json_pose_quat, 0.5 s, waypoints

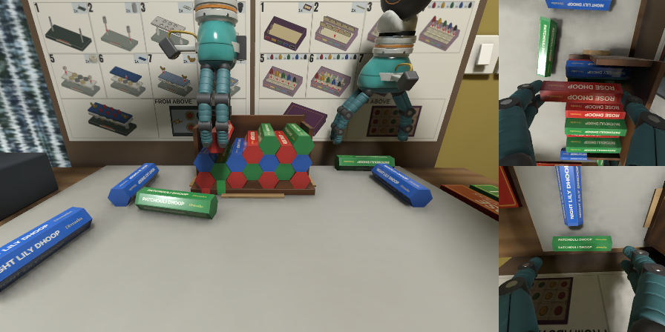R 645 -248 91, 16 -2 -99, 1 100 -2, 121, tips 0 -70 146, 12 68 147, -12 68 147. L 561 47 123, 0 0 -100, 100 -2 0, 110, tips 0 64 146, 12 -63 147, -12 -63 147. Base. Head 0 21. Camera 194 0 192, 94 0 -35, 0 -100 0
{"right": {"position": [0.645, -0.248, 0.091], "rotation": [0.082, 0.006, 0.997, -0.010], "gripper": 0.121, "thumb": [0.000, -0.070, 0.146], "index": [0.012, 0.068, 0.147], "middle": [-0.012, 0.068, 0.147]}, "left": {"position": [0.561, 0.047, 0.123], "rotation": [0.002, -0.714, -0.700, -0.001], "gripper": 0.110, "thumb": [0.000, 0.064, 0.146], "index": [0.012, -0.063, 0.147], "middle": [-0.012, -0.063, 0.147]}, "base": [0.000, 0.000, 0.000], "head": [0.001, 0.361]}

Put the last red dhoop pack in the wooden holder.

{"right": {"position": [0.647, -0.249, 0.076], "rotation": [0.084, 0.025, 0.996, -0.004], "gripper": 0.120}, "left": {"position": [0.561, 0.047, 0.122], "rotation": [0.000, -0.712, -0.702, -0.002], "gripper": 0.095, "thumb": [0.000, 0.053, 0.148], "index": [0.012, -0.055, 0.148], "middle": [-0.012, -0.055, 0.149]}, "head": [0.000, 0.358]}
